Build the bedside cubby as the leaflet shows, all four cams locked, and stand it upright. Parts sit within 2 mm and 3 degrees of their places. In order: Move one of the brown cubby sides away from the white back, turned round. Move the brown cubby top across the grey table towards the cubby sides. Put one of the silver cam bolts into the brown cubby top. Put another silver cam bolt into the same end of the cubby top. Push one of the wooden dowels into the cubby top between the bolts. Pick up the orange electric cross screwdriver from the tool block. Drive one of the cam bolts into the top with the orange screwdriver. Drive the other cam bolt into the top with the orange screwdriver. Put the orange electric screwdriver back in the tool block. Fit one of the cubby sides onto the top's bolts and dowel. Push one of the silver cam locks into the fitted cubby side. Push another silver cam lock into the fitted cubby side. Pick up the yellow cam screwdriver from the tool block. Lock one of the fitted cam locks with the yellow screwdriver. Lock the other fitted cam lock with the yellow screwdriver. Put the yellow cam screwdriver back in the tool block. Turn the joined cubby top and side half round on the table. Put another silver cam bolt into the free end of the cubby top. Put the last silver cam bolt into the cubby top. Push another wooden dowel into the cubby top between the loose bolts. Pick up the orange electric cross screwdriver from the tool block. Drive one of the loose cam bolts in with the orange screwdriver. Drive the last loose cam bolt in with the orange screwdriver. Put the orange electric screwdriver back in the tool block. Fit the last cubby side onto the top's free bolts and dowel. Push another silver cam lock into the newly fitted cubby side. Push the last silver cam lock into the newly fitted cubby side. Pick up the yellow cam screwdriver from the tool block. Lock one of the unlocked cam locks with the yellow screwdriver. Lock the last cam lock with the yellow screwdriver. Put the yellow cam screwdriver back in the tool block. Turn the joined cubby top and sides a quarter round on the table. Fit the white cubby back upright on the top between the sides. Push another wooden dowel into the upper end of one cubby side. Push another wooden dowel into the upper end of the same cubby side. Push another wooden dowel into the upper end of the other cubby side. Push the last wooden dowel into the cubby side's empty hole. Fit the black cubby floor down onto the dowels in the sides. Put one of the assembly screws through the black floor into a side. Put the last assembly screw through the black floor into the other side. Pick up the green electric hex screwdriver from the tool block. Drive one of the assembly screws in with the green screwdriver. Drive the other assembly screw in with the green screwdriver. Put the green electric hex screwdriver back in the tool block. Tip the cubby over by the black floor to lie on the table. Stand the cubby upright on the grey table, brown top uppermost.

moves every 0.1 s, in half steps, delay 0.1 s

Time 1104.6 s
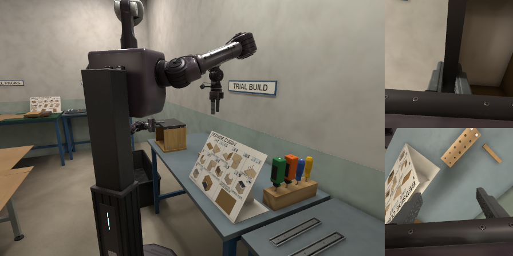C513 R534545544500600500537500593090e553461474 L442584646591499540501600500016e368533563

hold
hold
L500496494
L500494494502500502520
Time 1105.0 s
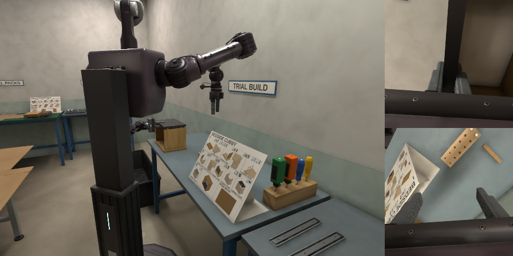C513 R534545544500600500537500593090e553461474 L442584647591499540501600500016e368533563

hold
hold
hold
hold
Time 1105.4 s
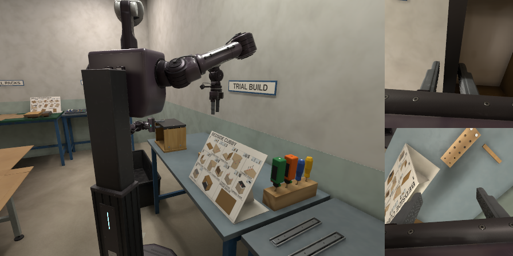C513 R534545544500600500537500593090e553461474 L442584646591500540500600500036e367531564

hold
L496496496
L486496491
L471496484
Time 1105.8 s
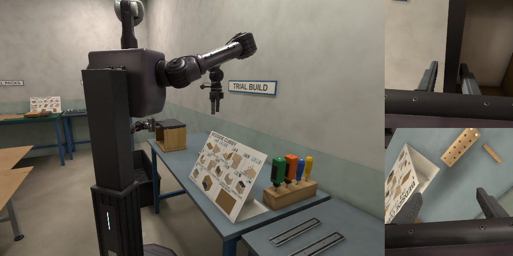C513 R534545544500600500537500593090e553461474 L441584646591500540500600501036e365531564

L455496476
L443496473
L451496475
L465496482
